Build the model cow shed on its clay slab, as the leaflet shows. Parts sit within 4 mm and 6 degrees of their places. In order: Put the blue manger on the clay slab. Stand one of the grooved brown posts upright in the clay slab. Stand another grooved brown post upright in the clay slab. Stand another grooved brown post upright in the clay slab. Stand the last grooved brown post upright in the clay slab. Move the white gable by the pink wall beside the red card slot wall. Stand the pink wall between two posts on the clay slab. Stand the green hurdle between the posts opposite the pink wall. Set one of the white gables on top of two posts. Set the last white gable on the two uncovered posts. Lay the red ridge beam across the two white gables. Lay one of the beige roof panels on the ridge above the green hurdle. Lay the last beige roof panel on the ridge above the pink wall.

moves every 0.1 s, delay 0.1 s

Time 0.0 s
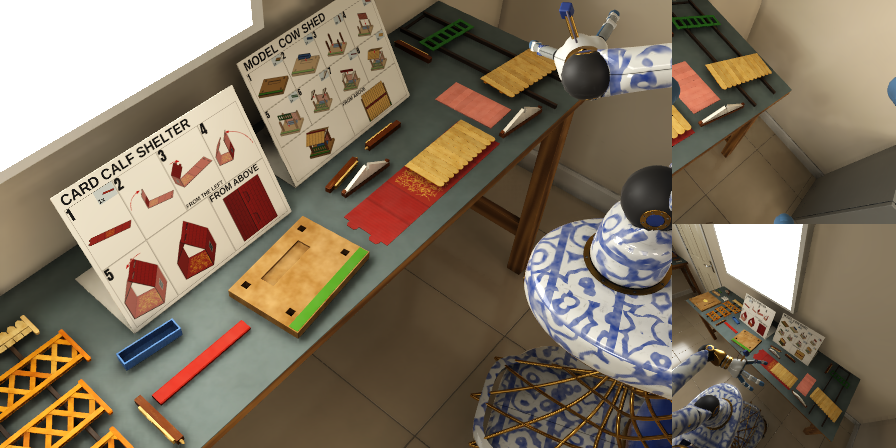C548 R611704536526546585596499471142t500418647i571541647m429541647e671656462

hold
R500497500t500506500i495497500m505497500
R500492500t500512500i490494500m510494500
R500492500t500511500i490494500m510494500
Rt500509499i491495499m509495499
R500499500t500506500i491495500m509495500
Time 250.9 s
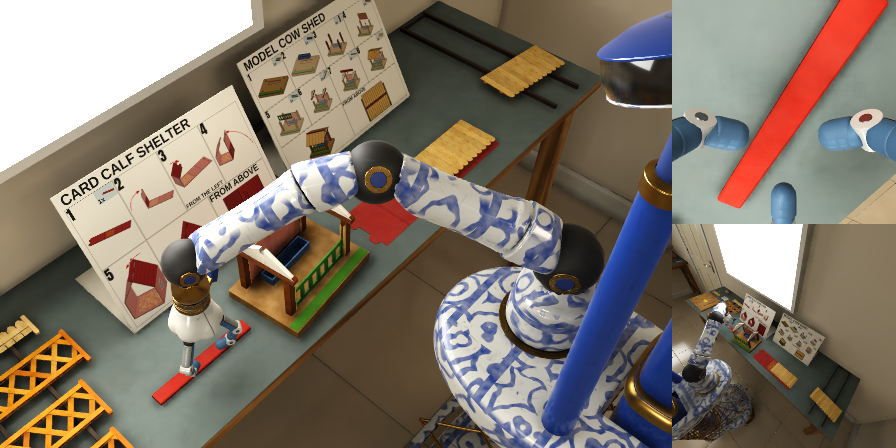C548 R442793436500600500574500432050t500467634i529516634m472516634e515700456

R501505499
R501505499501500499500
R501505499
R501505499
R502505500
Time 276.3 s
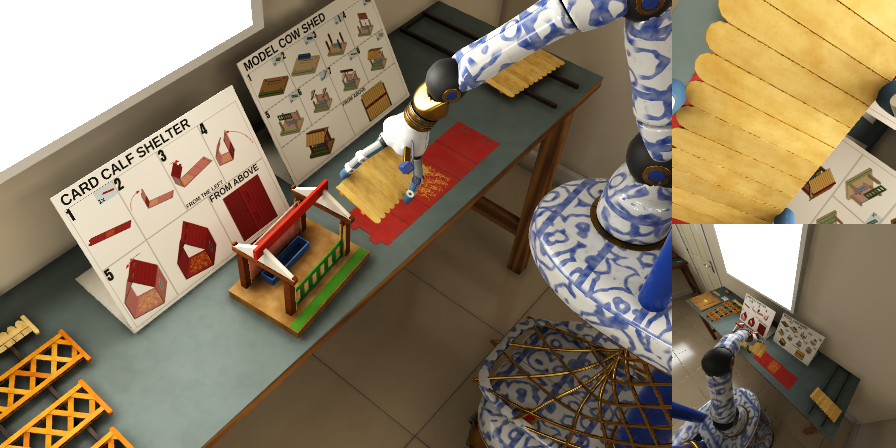C548 R520755511459591507426463557134t500423647i564537648m436538647e615654506

R465487449507501504500
R465489450510502505500
R464496453514504507500
R466502458515505508500i500497500m501496501
R472510471512504506500e473523469
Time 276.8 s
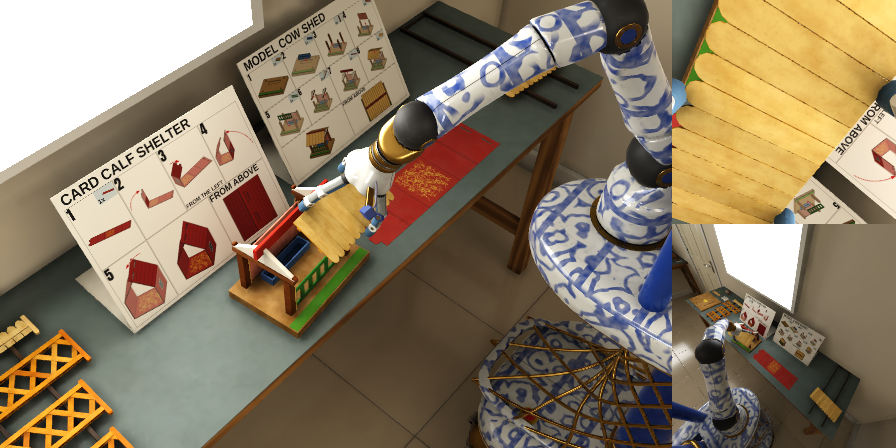C548 R501749486454586523431449551134t500423647i564537648m436538647e601660492

R481514486508502504500e480519481
R491511498504501503500e490510491
hold
hold
R500500501
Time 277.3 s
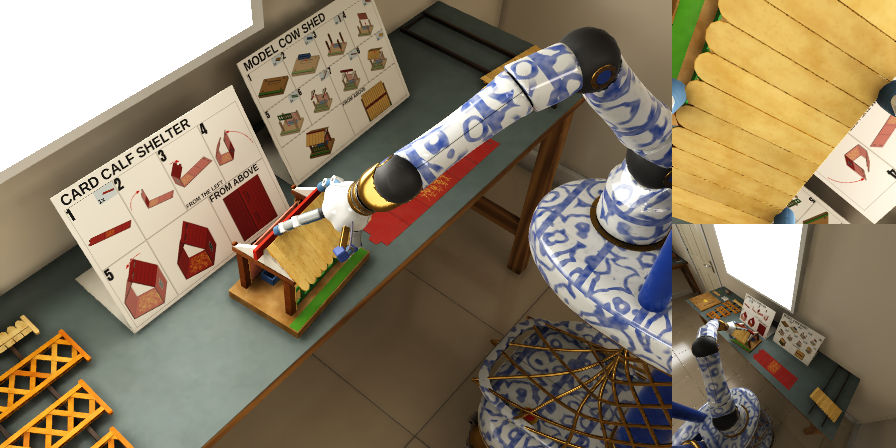C548 R492753478450579536437438546134t500423647i564537648m436537647e593668482

hold
R499502501501500501500
R499503502
R499505502502500502500
R499505503502500502500
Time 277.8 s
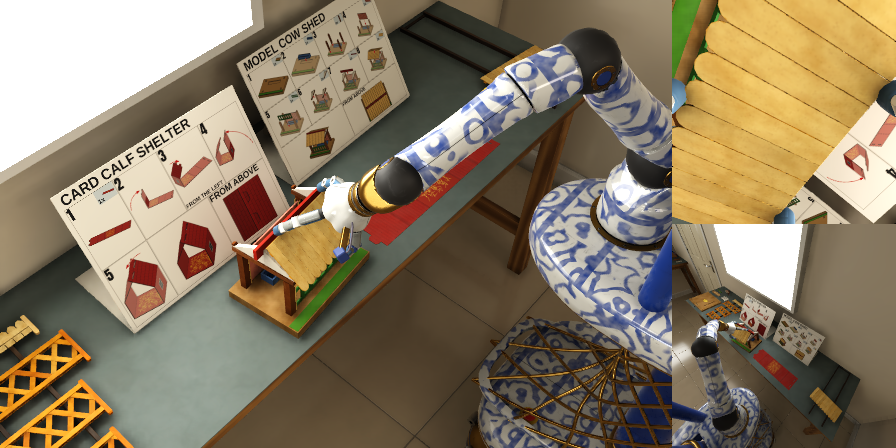C548 R492754479449578537437437546134t500423647i564537648m436537647e592668482

R499505503502500502500
R499505503501500502500
R498505503501500503500
R498504503
R499505502501500501500
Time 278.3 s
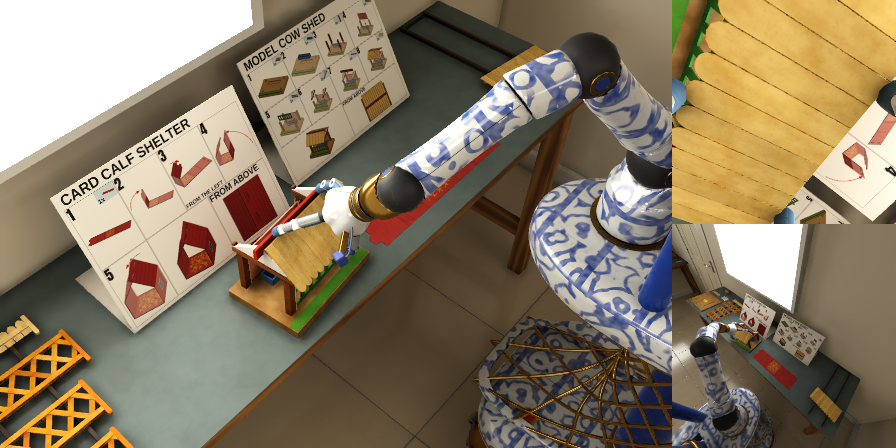C548 R491757481445574539440433544134t500423647i564537648m436537647e592669480

R500505501
R500505500
R500504500
hold
hold
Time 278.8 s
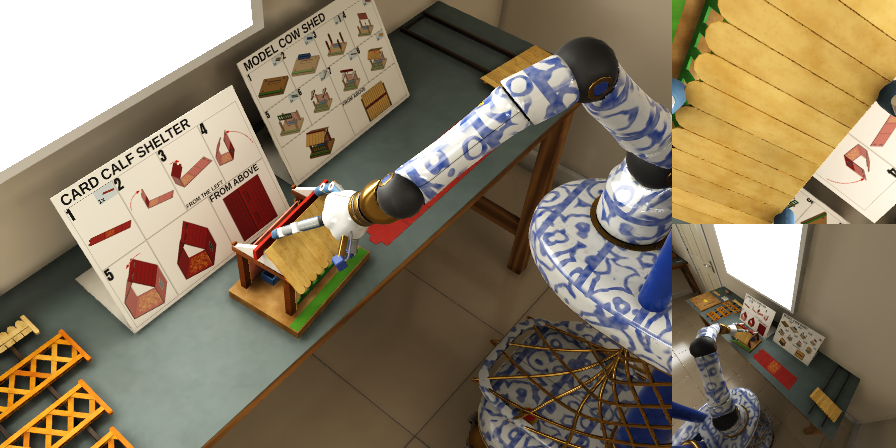C548 R491759481445573539440432543134t500423647i564537648m436537647e591670479

hold
Rt500503500i500498500m500499500
Rt500499500i499500500m500499500
Ri501501500m499500500
Rt500499500i502501500m498500500
Rt500498500i503501500m497501500
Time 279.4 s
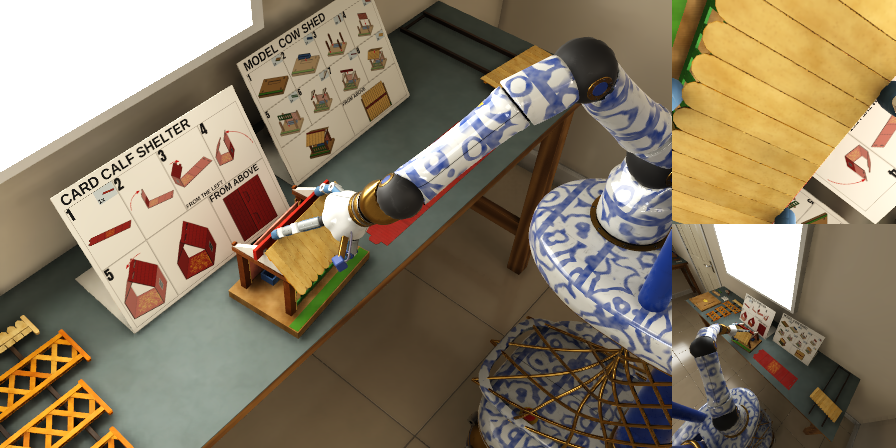C548 R491759481445574539440432543137t500421646i565538647m436538647e591670479

Rt500497500i503501500m497501500
R500500501t500497500m497502500
Ri502501500m497501500
hold
Ri502501500m499500500
hold
Rm499500500
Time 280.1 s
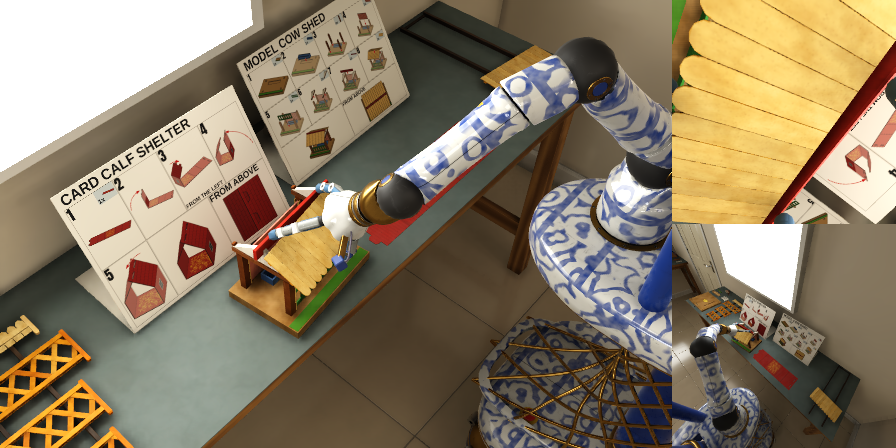C548 R491759481445574539440432543142t500418646i571541647m429541647e591670479

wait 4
R502497498
R507492495
R510489493
R510488493
R507492495
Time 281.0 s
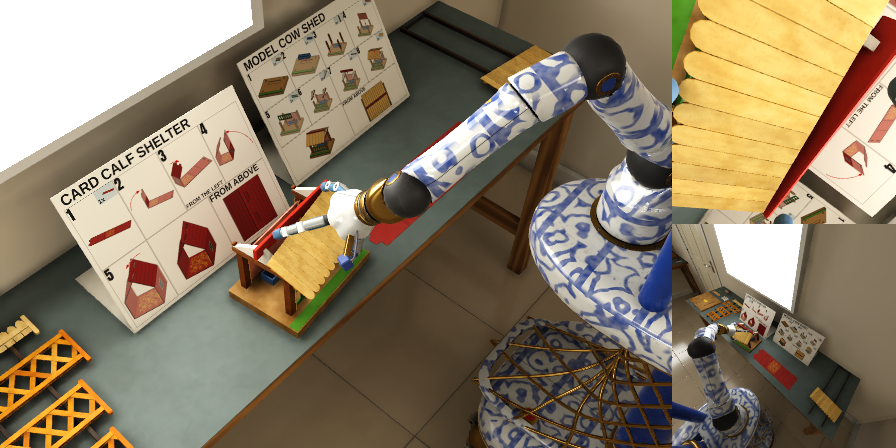C548 R493756479445573539441432543142t500418646i571541647m429541647e593668479

R504496498
hold
hold
hold
R499502496502498498500
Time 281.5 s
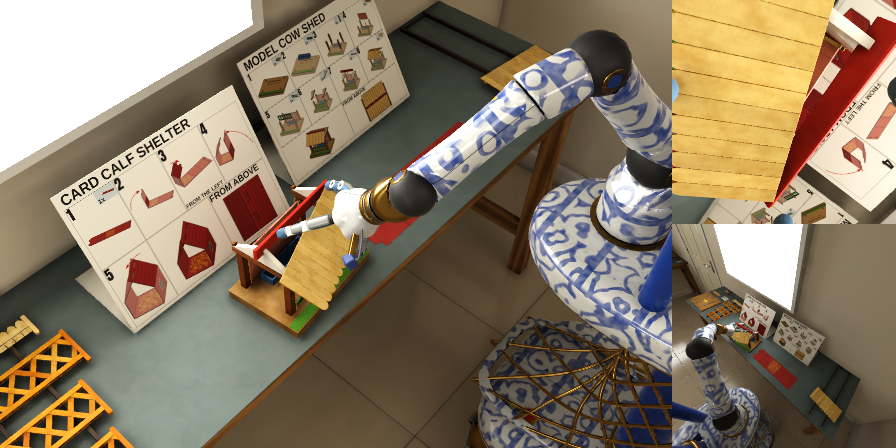C548 R495755478445574539441432543142t500418646i571541647m429541647e595667479

R498505492503495496500
R497508487504493495500
R497509485505491493500
R497510484505490493500
R496510485505490493500
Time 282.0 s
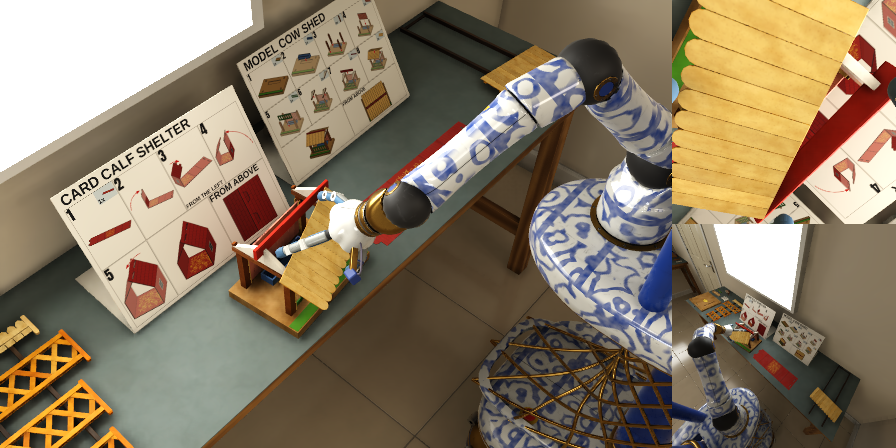C548 R494758472447576538430436531142t500418646i571541647m429541647e592670478

R497508488504492494500
R498506490503494496500
hold
hold
R500499500500500500500
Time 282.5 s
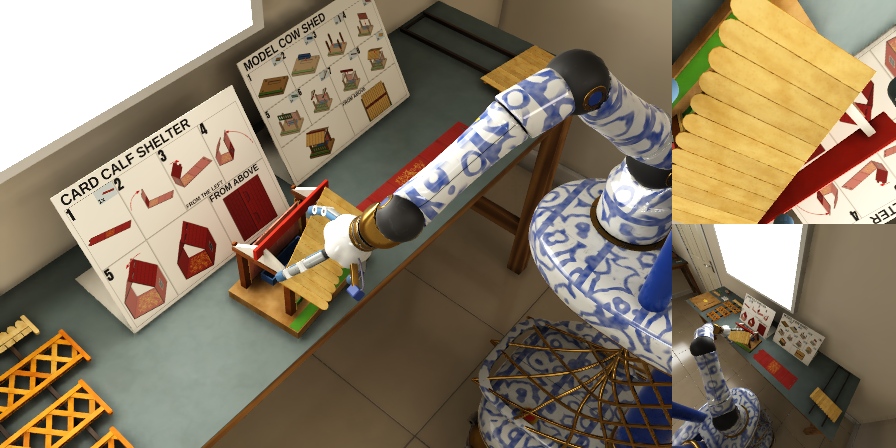C548 R492762467449578537423440520142t500418646i571541647m429541647e589673476

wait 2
R500500500
R499502501
R498503501
R497504502
R497504502
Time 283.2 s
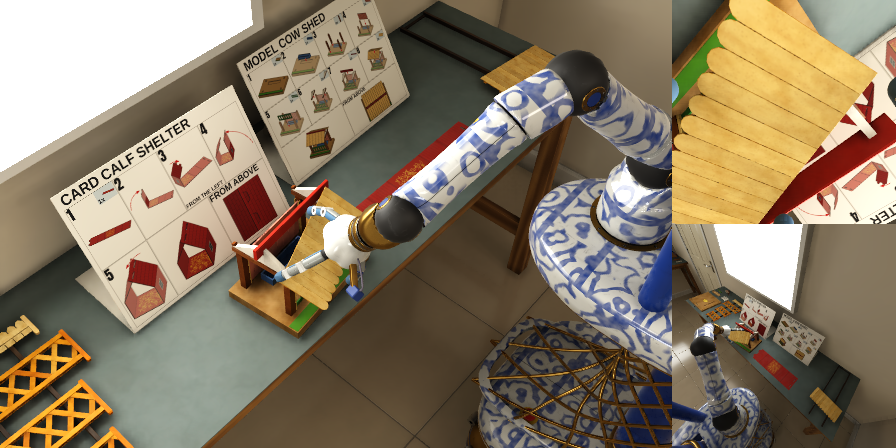C548 R492762468449578537423440520142t500418646i571541647m429541647e588674476

R497504502
R498504501
R498504501
R498503502
R497503502
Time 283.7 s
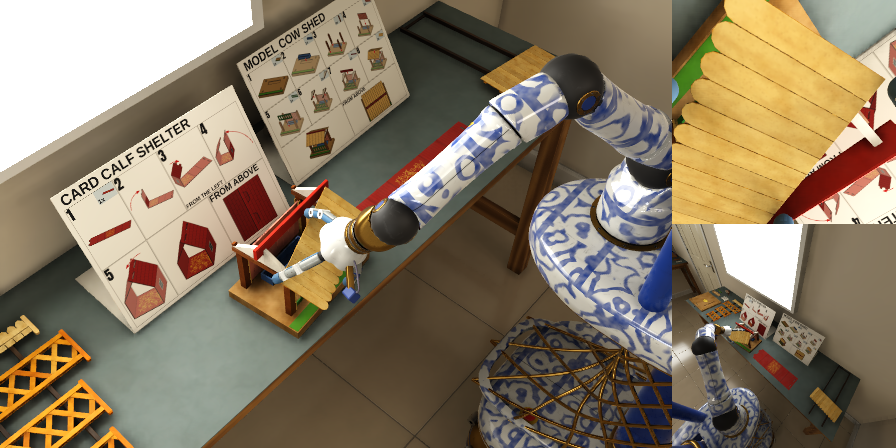C548 R491765468449578537423440520142t500418646i571541647m429541647e587675476

R497503502
R498504502
R498503502
R499502501
hold
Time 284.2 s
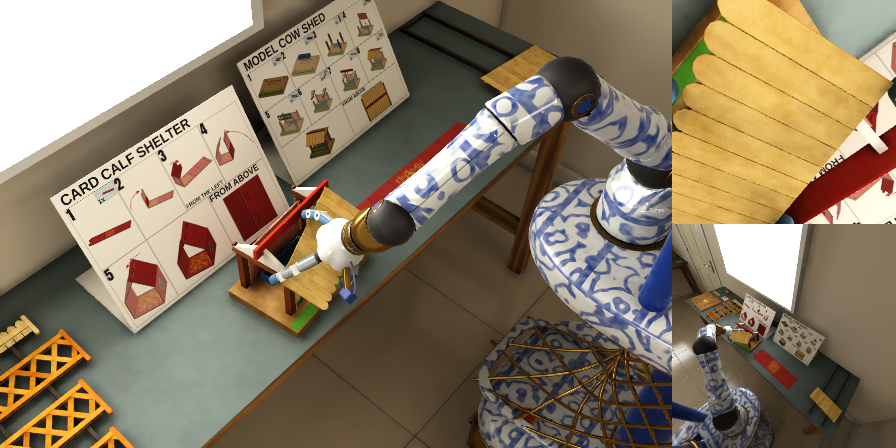C548 R489766469449578537423440520142t500418646i571541647m429541647e585677476

hold
hold
R500499501t500507501i495497500m505498500
R499499501t500512501i491494500m510495500
Rt500512500i492495499m510495499
Rt500501500i501500500m499500500
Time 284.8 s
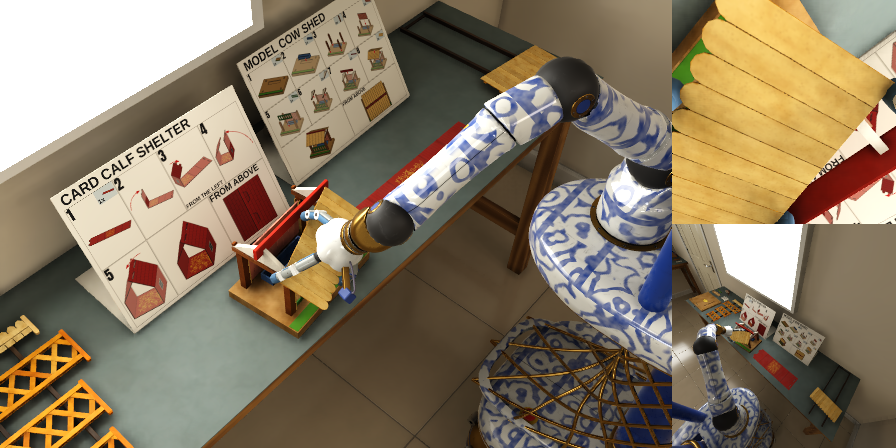C548 R489766469449578537423440520136t500423647i566538648m434538647e585677476

R500499500t500502502i498497502m501497502
Rt500506503i492494504m507494504
Rt500508503i490493504m510493504
Rt500511502i491493502m510493502
Rt500512502i493493501m507493501
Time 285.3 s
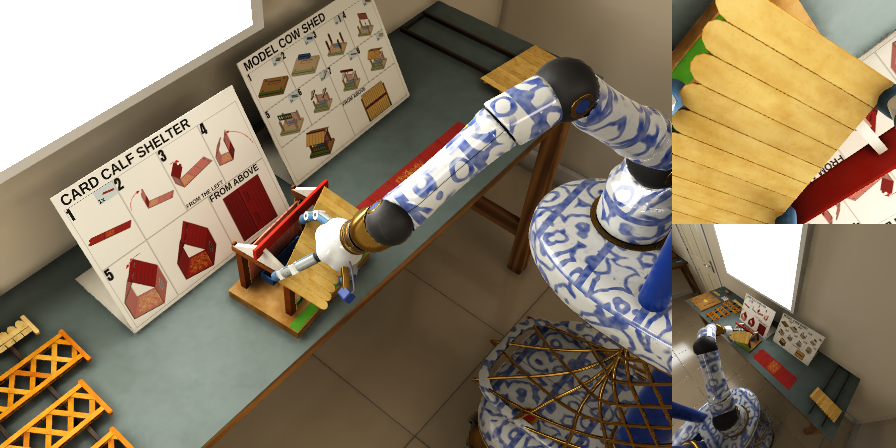C548 R489766469449578537423440520130t500423647i561538649m440537649e585677476

Ri495493501m504493501
Rt500511502i497492501
Ri498492501m502492501
R501499500
R503496499i499491501m502491501
R504492497
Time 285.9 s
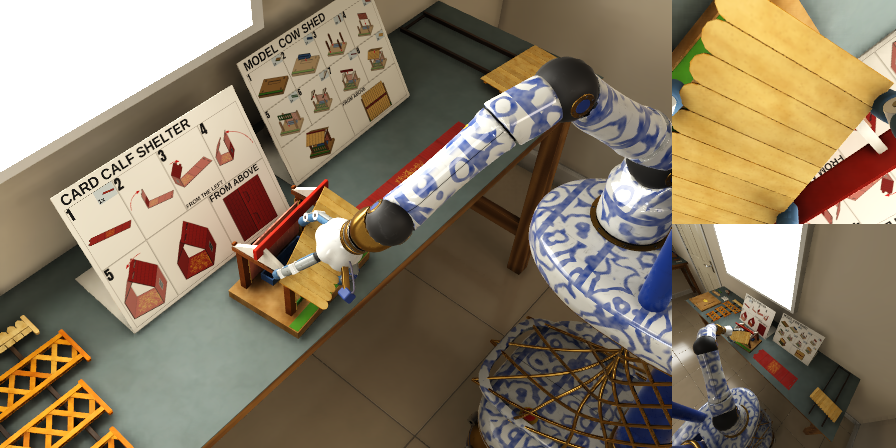C548 R489766469449578537423440520126t500423646i557537649m443537649e585677476

R503490498500502502500
R500489500499504504500i499491501m501492501
R497489504498507507500
R494490506497509509500i495494501m506494501
R493490507496509510500
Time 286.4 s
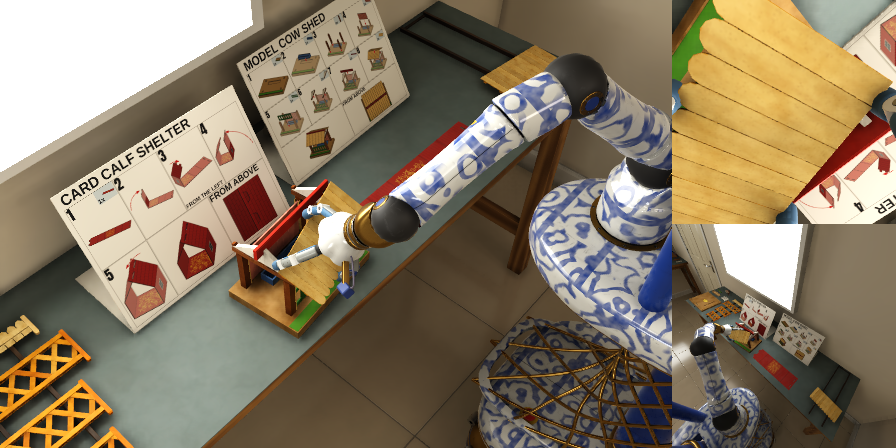C548 R489761470446575539429435527126t500423646i558536649m442536649e588675475

R493490506496509509500
R494491507497508508500
R495494505498507507500
R497496503
hold
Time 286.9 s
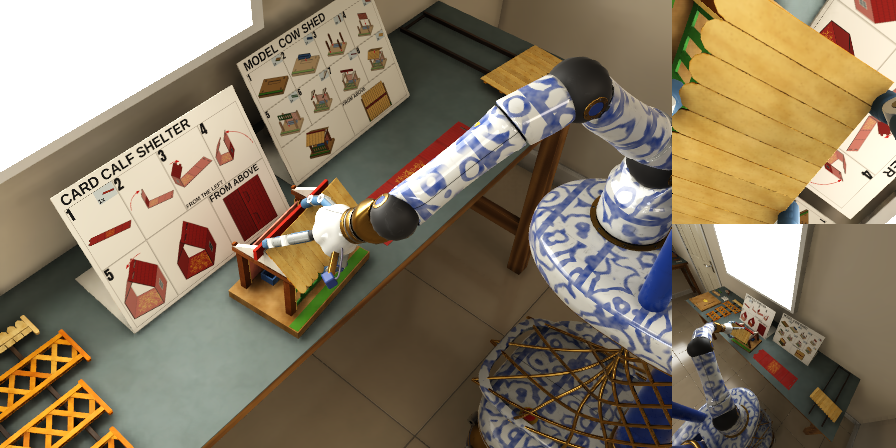C548 R486757473441568543444427540124t500423646i556537649m445537649e589674473

hold
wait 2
R500502501
R499503502
R499504502
R499503502
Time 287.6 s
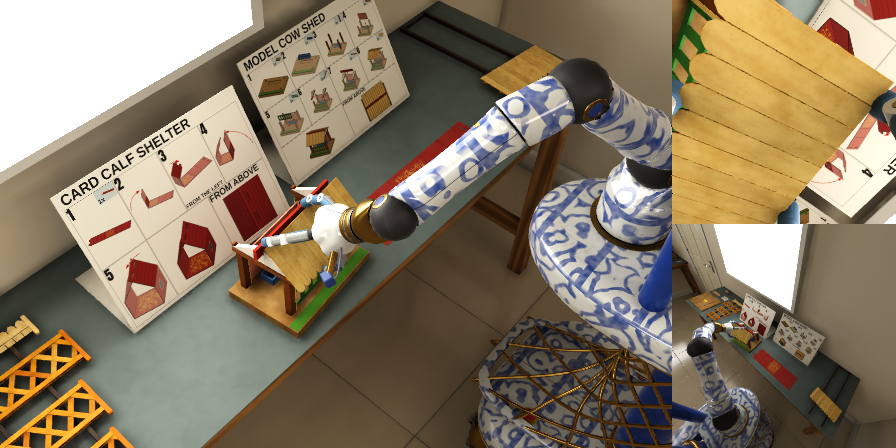C548 R485757474441568544444427539124t500423646i556537649m445537649e589675473

R499504502
R498504502
R498504501
R499504501
hold
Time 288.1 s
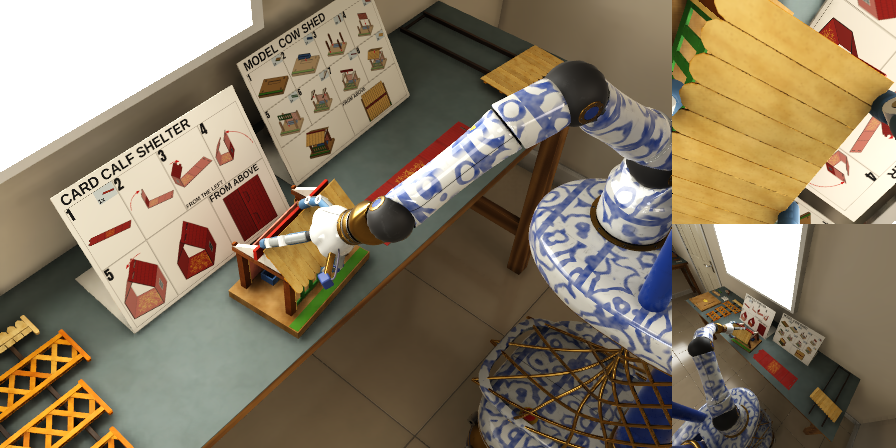C548 R484759474441568544444427539124t500423646i556537649m445537649e588676473

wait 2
Rt500510503i498495501m502495501
Rt500503502i504499500m495499500
Rt500497501i512503499m488503499
Rt500496500i513504497m486504497
Rt500495499i512503497m487503497
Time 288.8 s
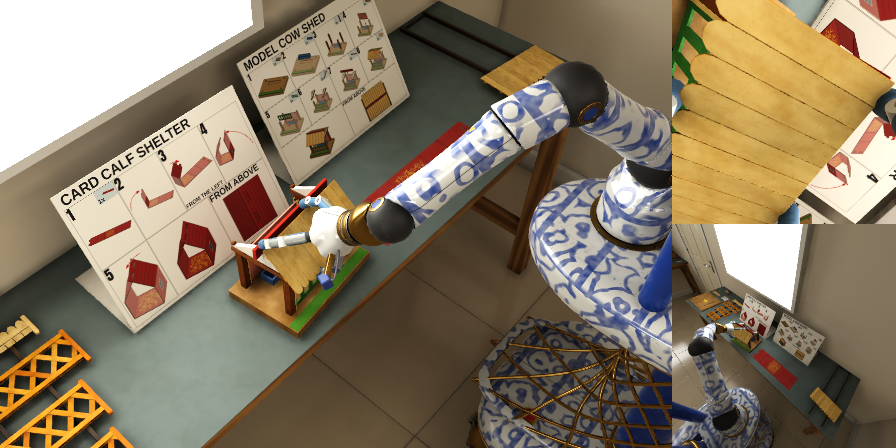C548 R484760475441568544444427540132t500422647i561539649m440539649e587676473

R499500500i506501498m493501498
Rt500499500i502500500m498500500
hold
hold
hold
R501500500499501500500
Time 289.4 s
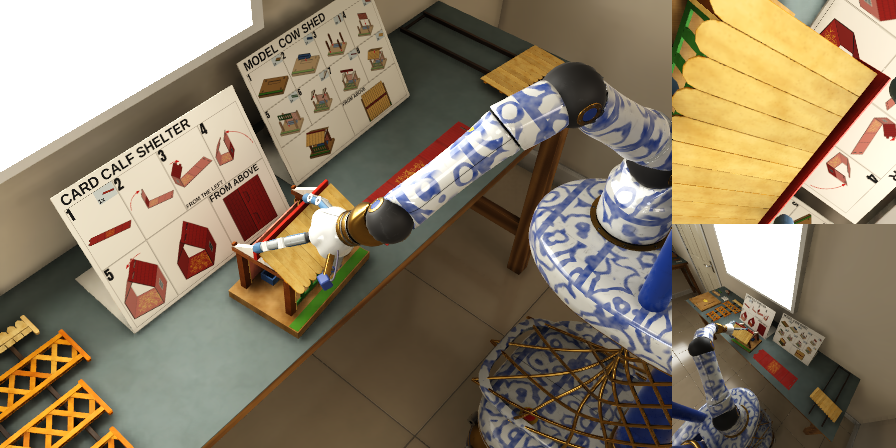C548 R484760475441568544444427539142t500418647i572541647m428541647e587676473

hold
hold
hold
R502497499
R507493495
R511490493
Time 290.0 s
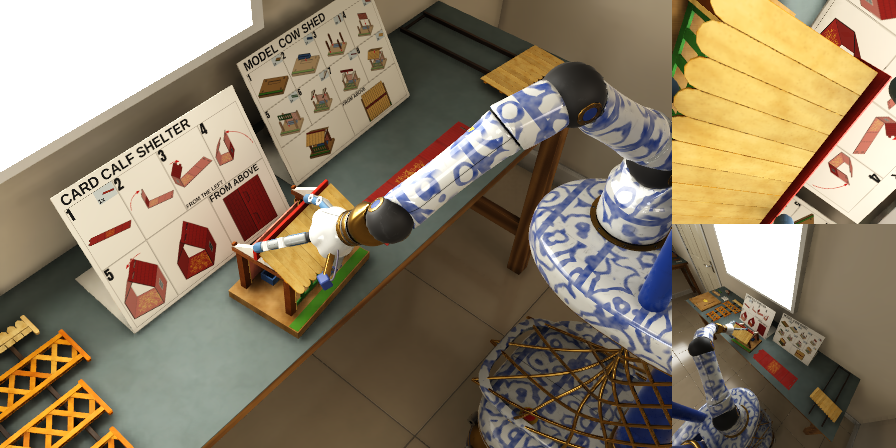C548 R484760474442569544445427541142t500418647i571541647m429541647e587676473

R511489492
R508492494
hold
hold
hold
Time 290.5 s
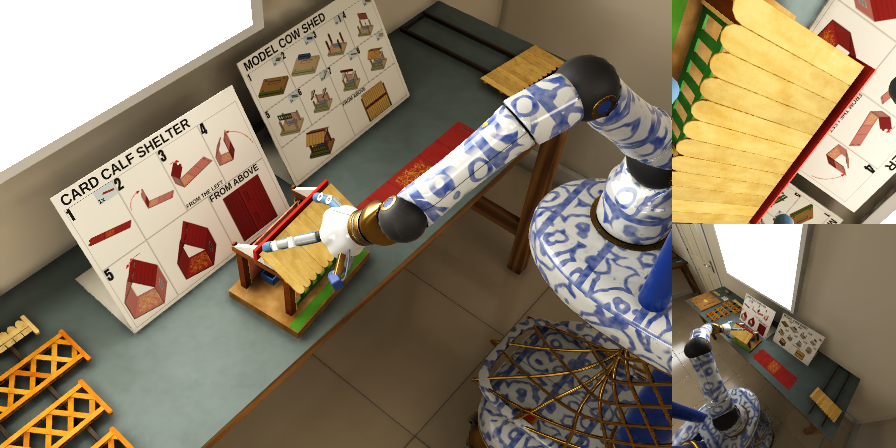C548 R489756471442569544445427541142t500418647i571541647m429541647e591673472

hold
R508493506
R517487513
R527485525498500499500
R533489536497500497500
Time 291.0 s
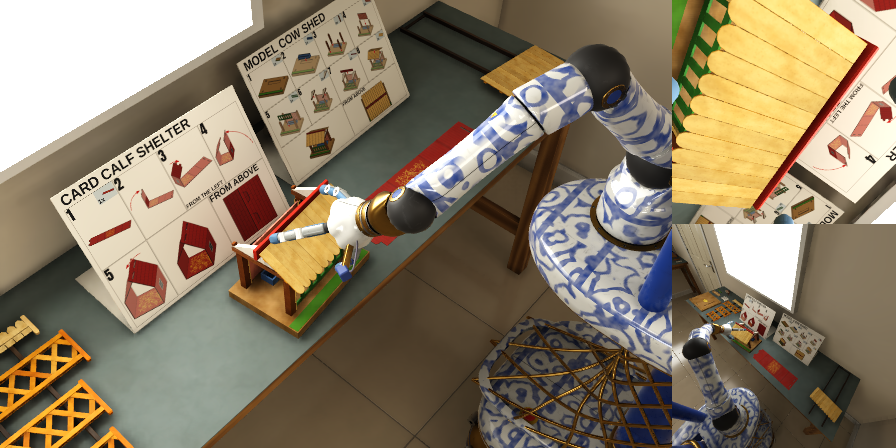C548 R493752475442569543445427541142t500418647i571541647m429541647e594669474

R536495545496501495500
R536499549495502495500
R536502551495502495500
R535504552495501495500
R535505551495501494500
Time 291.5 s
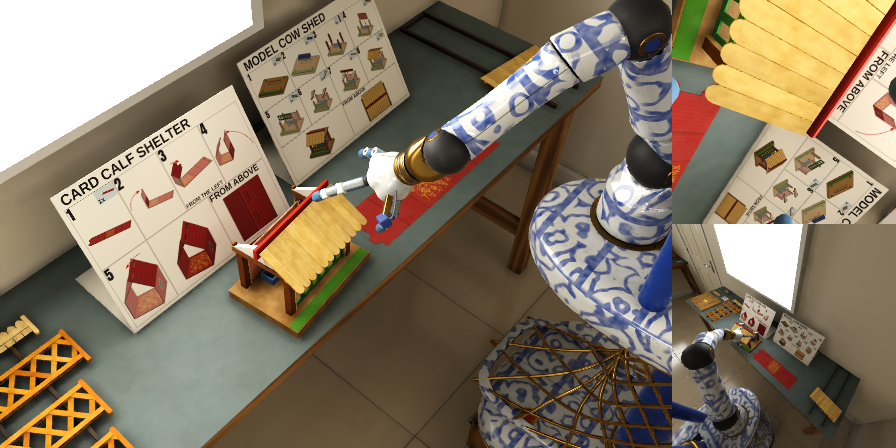C548 R512751499447576538440435547142t500418647i571541647m429541647e609657487

R534505551495502494500
R534505551496502495500
R534506552496502495500
R534507552496502495500
R533507552495502494500
